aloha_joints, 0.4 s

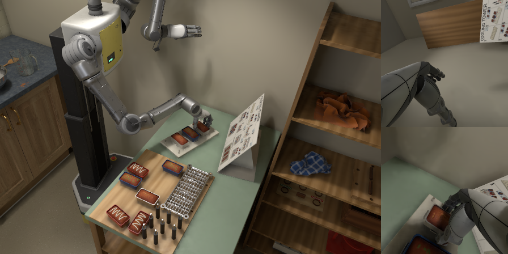R joints 33 11 -51 85 33 -59 -1, 601 66 50, 0 -1 -100, 53 85 -1, 63, tips 12 11 134, 25 90 136, 7 91 136, -12 92 132. L joints 144 24 -128 139 -107 101 -73, 456 232 515, 31 88 -37, -92 18 -35, 104, tips 9 10 133, 25 -112 135, 6 -113 135, -11 -113 131. Torso joints 930. Camera 836 -1297 1245, -16 74 -66, 96 27 7
[2.512, 0.419, -2.236, 2.428, -1.866, 1.765, -1.268, 1.00, 0.009, 0.010, 0.133, 0.025, -0.112, 0.135, 0.006, -0.113, 0.135, -0.011, -0.113, 0.131, 0.583, 0.198, -0.882, 1.483, 0.576, -1.027, -0.015, 0.61, 0.012, 0.011, 0.134, 0.025, 0.090, 0.136, 0.007, 0.091, 0.136, -0.012, 0.092, 0.132, 0.930]

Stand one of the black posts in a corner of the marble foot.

[2.511, 0.418, -2.236, 2.428, -1.866, 1.765, -1.267, 1.00, 0.009, 0.010, 0.133, 0.025, -0.112, 0.135, 0.006, -0.113, 0.135, -0.011, -0.113, 0.131, 0.610, 0.229, -0.900, 1.540, 0.593, -1.059, 0.034, 0.61, 0.012, 0.010, 0.134, 0.025, 0.090, 0.136, 0.007, 0.091, 0.136, -0.011, 0.091, 0.132, 0.930]
